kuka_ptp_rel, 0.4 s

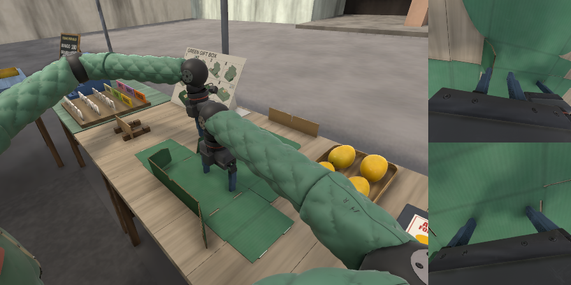R joints 91 35 -89 115 91 -91 79, 667 -35 15, 0 0 -100, 1 -100 0, 109. L joints 101 42 -94 109 102 -82 68, 728 96 94, 0 -15 -99, 1 -99 15, 34. Torso joints 461. Base. Camera 298 -484 513, 53 66 -53, 76 -65 -5

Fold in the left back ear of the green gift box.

R: PTP_REL {A1 0.02, A2 0.05, A3 0.01, A4 0.15, A5 -0.03, A6 0.01, A7 0.10}
R: GRIP(110.0)
L: PTP_REL {A1 -6.89, A2 2.58, A3 3.48, A4 1.23, A5 0.66, A6 11.49, A7 -2.64}
L: GRIP(17.0)
